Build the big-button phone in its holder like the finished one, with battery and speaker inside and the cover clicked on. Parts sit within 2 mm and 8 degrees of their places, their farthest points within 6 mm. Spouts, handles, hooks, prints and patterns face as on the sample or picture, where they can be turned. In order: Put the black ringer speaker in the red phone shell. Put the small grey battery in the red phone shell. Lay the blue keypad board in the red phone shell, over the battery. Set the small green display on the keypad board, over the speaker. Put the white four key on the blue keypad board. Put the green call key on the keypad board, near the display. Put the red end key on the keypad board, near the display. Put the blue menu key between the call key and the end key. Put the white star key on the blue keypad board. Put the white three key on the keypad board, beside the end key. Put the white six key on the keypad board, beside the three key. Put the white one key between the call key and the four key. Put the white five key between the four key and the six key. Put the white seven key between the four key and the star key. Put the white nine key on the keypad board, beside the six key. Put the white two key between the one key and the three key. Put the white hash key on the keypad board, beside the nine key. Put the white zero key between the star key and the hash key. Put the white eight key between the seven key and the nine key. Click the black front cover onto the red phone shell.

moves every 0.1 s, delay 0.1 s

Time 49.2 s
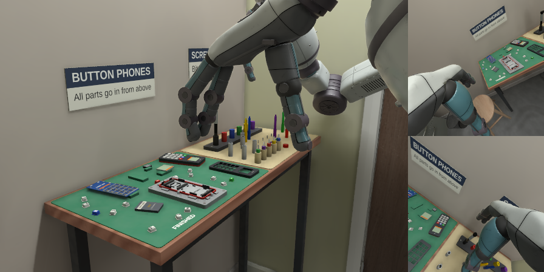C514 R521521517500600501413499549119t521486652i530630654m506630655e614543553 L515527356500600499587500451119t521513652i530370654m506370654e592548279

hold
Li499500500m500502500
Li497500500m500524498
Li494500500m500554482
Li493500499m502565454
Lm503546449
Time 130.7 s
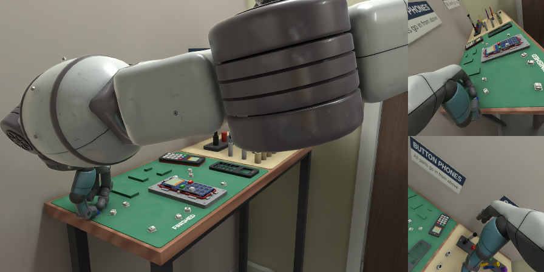C514 R521521517500600501413499549119t521486652i530630654m506630655e614543553 L442586412500600499483499401000t524457634i527427636m509446593e518506322

hold
Lt500498500i500502500
Lt500495500i500505500
Li500505500
Lt500495500i500505500
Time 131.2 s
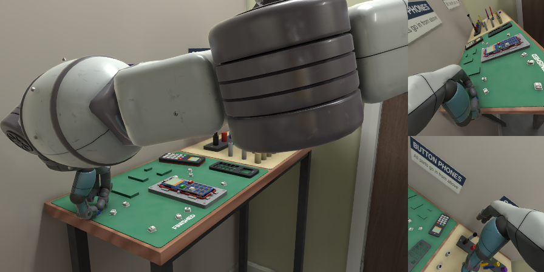C514 R521521517500600501413499549119t521486652i530630654m506630655e614543553 L442586412500600499483499401000t524454634i527429636m509446593e518506322

Lt500499498i500502498
Lt501497497i501504497m500500497
Lt501495496i501505496m500501496
Lm500501496
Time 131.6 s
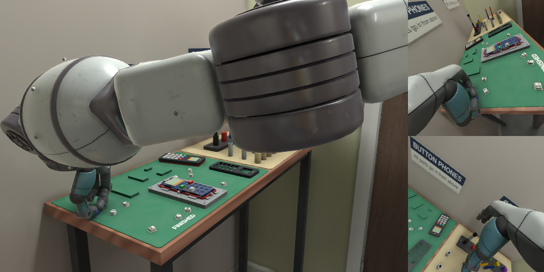C514 R521521517500600501413499549119t521486652i530630654m506630655e614543553 L442586412500600499483499401000t524454633i527430636m509446591e518506322

Lm500500496
Lm500500496
Lm500500496
Lm500500496
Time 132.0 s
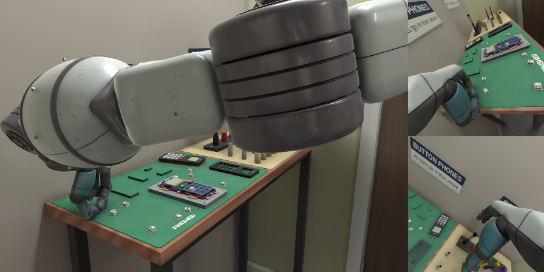C514 R521521517500600501413499549119t521486652i530630654m506630655e614543553 L442586412500600499483499401000t524454633i527430636m509447586e518506322

L500499500
L500497500m500500496
L500494500
L500492500
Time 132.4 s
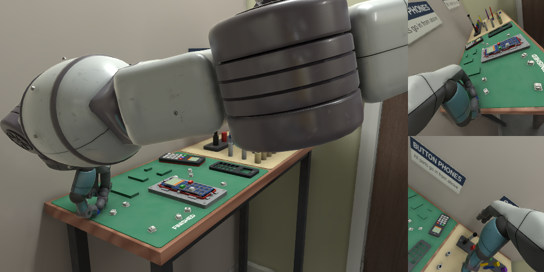C514 R521521517500600501413499549119t521486652i530630654m506630655e614543553 L442585412500600499483499401000t524454633i527430636m509447581e518506322

L503489502500498501500m500498499
L507487504500494500500
L516486509500487500500
L527487514500479500500e514485472
